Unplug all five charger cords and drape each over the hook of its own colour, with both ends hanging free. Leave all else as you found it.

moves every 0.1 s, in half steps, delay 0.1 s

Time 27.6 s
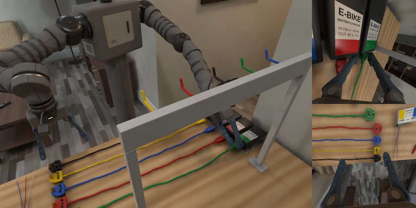C537 R415622355500600500416500445124e347574401 L576659381540570441535429439026e527586495

L471520479
R504504495 L468520479
L466520478
L501506496500500500500
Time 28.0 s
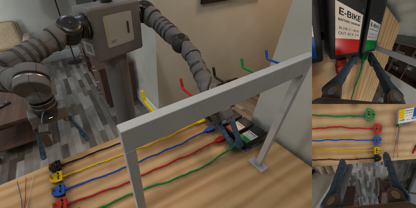C537 R415622355500600500416500445124e347574401 L576659381541570442535429439026e525587494

hold
R501504496
hold
R500502497 L497506490
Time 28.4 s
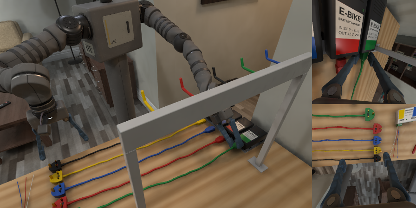C537 R414622355500600500416500446124e347574401 L576659381541570441535428440026e528586495

L492508488
L481512482
R502502497 L473514479
L472514478
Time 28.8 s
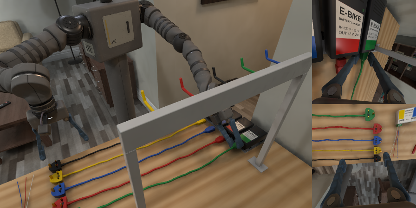C537 R415622355500600500416500445124e347573401 L576659381542570442535428440026e527586495

L471514479
R502504497 L469514478
L467514477
L466514475
